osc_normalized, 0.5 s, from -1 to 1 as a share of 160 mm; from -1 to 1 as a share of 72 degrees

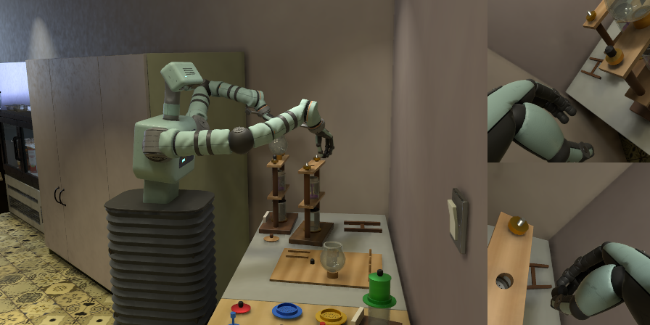R 641 13 336, 0 2 -100, 67 75 2, 8, tips 12 27 104, 18 49 105, 4 47 105. L 396 361 344, -1 0 -100, -97 25 1, 38, tips 13 -14 105, 18 -64 105, 3 -64 105. Base. Camera 736 -1928 697, -20 96 -20, 98 20 -3

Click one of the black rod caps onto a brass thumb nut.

[-0.160, 0.554, 0.184, 0.004, -0.004, -0.035, 1.00, 0.000, 0.000, 0.000, 0.000, 0.000, 0.000, 0.000, 0.000, 0.000, -0.002, 0.002, 0.000, 0.000, 0.000, 0.000, 0.06, 0.000, 0.000, 0.000, 0.000, 0.000, 0.000, 0.000, 0.000, 0.000, 0.000, 0.000, 0.000]
